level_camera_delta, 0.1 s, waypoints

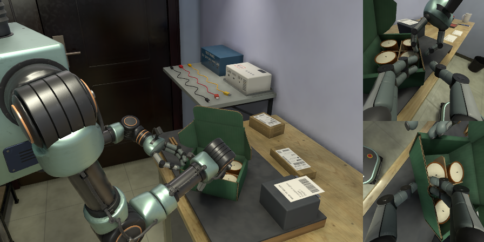R 59 657 806, -12 82 56, 49 -44 75, 24, tips 0 -21 145, 12 20 147, -12 21 146. L -27 625 855, 78 35 -51, -55 0 -84, 24, tips 0 21 146, 12 -20 147, -12 -20 146. Base. Camera 772, -1 47 88, 100 3 0

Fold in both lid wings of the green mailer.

R495502509500500501499t500501501i500500500m500500501 L500502500500500500501i500500500m500499501 B500500500
